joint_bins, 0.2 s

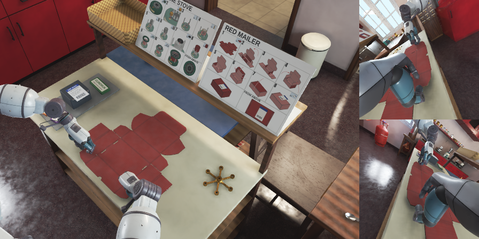R joints 29 49 -42 104 83 -52 -54, 517 -159 20, 4 15 -99, 21 97 16, 12, tips 24 34 135, 26 78 136, 8 54 93. L joints 45 56 -65 105 90 -39 -52, 518 159 20, 4 -14 -99, -21 97 -14, 12, tips 23 -34 135, 26 -78 136, 9 -54 93. Torso joints 547. Base. Camera 181 -788 1302, 47 45 -76, 69 -72 0

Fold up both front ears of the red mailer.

128 128 131 133 131 129 130 0 128 129 128 128 128 128 128 128 128 128 128 131 132 133 129 128 0 128 127 129 128 128 128 128 128 128 128 128 128 128
